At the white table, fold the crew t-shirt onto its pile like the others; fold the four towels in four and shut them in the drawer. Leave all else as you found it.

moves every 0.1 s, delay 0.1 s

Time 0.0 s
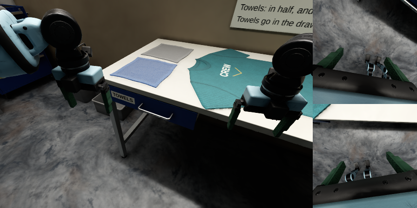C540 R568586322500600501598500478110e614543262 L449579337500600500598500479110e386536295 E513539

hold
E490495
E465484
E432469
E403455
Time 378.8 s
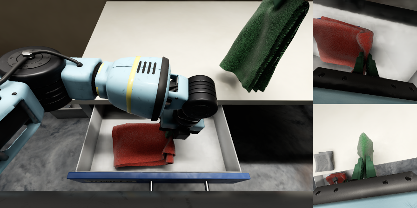C557 R569543344500593537600500501008e619521273 L511622298480598500598520500009e445557299 E500556

L527507500500500496500
L525506500500501496500
L523506500500501496500
L521505500500500496500
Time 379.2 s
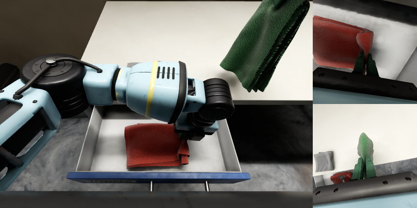C557 R569543344500593537600500501008e619521273 L522625298485599500599515500009e454560297 E500556

L516504500500500497500
L512503499501500497500
L506502500
L502500500500500498500
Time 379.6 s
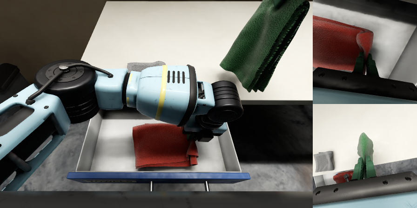C557 R569543344500593537600500501008e619521273 L529627298489599500599511500009e459562296 E500556

hold
L500500500
hold
hold
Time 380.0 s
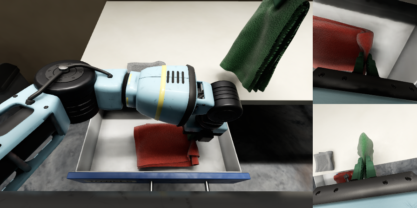C557 R569543344500593537600500501008e619521273 L529627298490599500599510500009e458562296 E500556

hold
hold
L506499500500500498500
L512499500500500496500
L517499500500500495500e508498498
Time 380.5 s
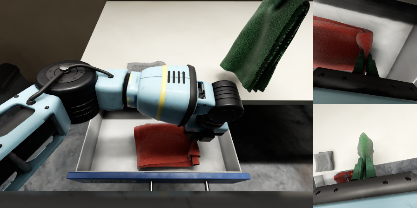C557 R569543344500593537600500501008e619521273 L531627298491600500600509500009e459562295 E500556

L521499500500500494500
L523498500500500493500
L524498499500500492500
L523497500500500491500
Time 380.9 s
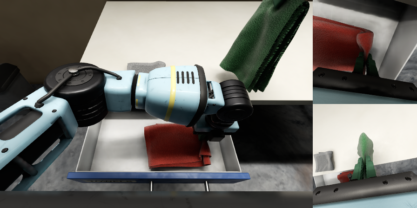C557 R569543344500593537600500501008e619521273 L539626298499600500600501500009e463562294 E500556

L522497500500500491500
L518497500500500491500
L515495499500500492500
L511491500500500492500
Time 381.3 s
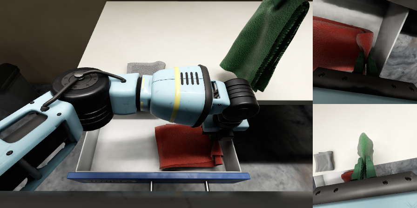C557 R569543344500593537600500501008e619521273 L548625298512599500599488500009e465564293 E500556

L507486500500500491500
L504480501500500491500
L504475500500500491500e489491506
L505475500500500492500
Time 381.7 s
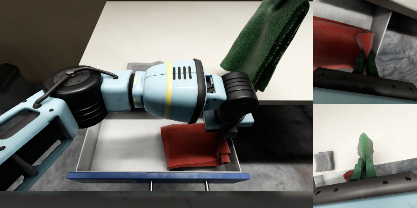C557 R569543344500593537600500501008e619521273 L551618298523597500597477500009e462564294 E500556

L506477499500500492500
L508481500499500492500
L511484500500500493500
L514487500500500493500
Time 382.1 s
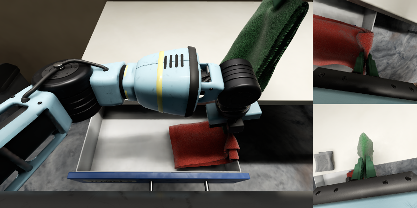C557 R569543344500593537600500501008e619521273 L554609298534594500594466500009e459561296 E500556

L515487500500500493500
L512487500500500494500
L508485500500500496500
L502482500
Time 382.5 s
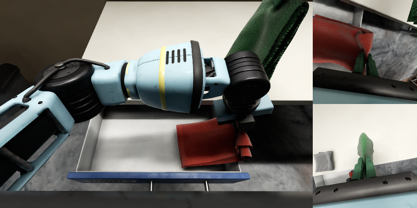C557 R569543344500593537600500501008e619521273 L559603298541591500591459500009e460561295 E500556

L497478500500500500500e500486503
L492473500500500502500e498480504
L488469500500500503500
L483468500500500504500
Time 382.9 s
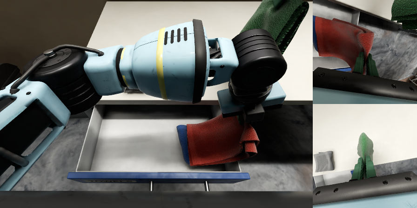C557 R569543344500593537600500501008e619521273 L557593298540592500592460500009e460555296 E500556

L481468500500500506500
L479468500500500506500
L477470500500500506500
L476475501500500506500
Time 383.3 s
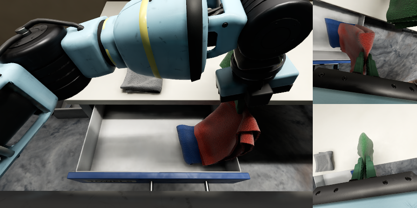C557 R569543344500593537600500501008e619521273 L549579298533594500594467500009e457546298 E500556

L475480501500500507500
L471484501500500507500e487483502
L466487500499500507500
L458489500499500507500
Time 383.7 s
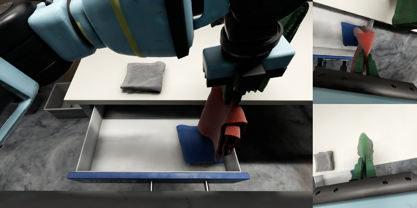C557 R569543344500593537600500501008e619521274 L537570298524597500597476500009e451540299 E500556

L452490500500500507500
L449490501500500507500
Re500501500 L448491501500500508500e462484498
L450493500500500508500e462478496
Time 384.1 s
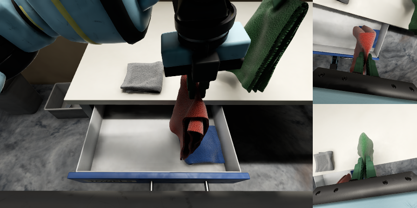C557 R569543344500593537600500501008e620521273 L516566298515599500599485500009e437537300 E500556

L455494500500500507500e466483494
L464495500499500505500e472484493
L473496501499500504500e479484493
L485497501
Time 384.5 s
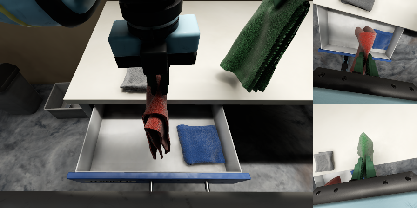C557 R569542343500593537600500501008e619521273 L499563298507600500600493500009e422528297 E500556

hold
L500501499500500501500
L501499500
L500499500500500501500
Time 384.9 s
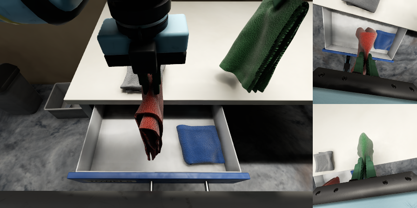C557 R569543344500593537600500501008e619521273 L496563298506600500600494500009e418527296 E500556

hold
L500500500500500501500
hold
hold
